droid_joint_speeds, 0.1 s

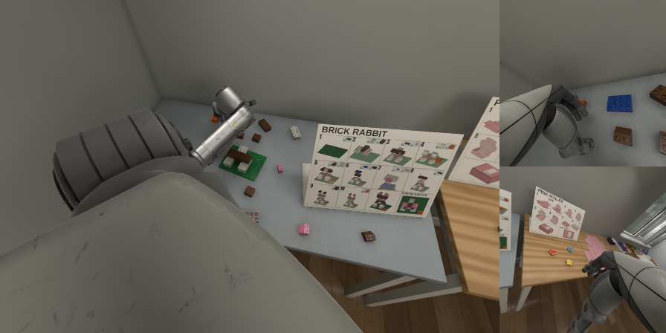R joints 23 46 -4 126 40 -100 34, 588 -381 355, 0 0 -100, 100 -2 0, 104, tips 9 -10 133, 25 112 135, 7 113 135, -11 113 131. L joints -2 30 17 90 -4 -81 65, 417 692 76, -1 0 -100, -18 -98 0, 42, tips 14 -22 134, 25 -80 135, 7 -80 135, -11 -43 71. Torso joints 829. Base. Head 55 55. Camera 95 59 767, 33 47 -82, 82 -57 0

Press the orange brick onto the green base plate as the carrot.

[0.00, 0.00, 0.00, 0.00, 0.00, 0.00, 0.00, 0.00, 0.000, 0.000, 0.000, 0.000, 0.000, 0.000, 0.000, 0.000, 0.000, 0.000, 0.000, 0.000, -0.12, 0.27, 0.01, -0.20, 0.46, 0.60, -0.56, 0.59, 0.000, 0.000, 0.000, 0.000, 0.000, 0.000, 0.000, 0.000, 0.000, 0.000, 0.000, 0.000, 0.000, 0.000, 0.000, 0.00, 0.00, 0.00]
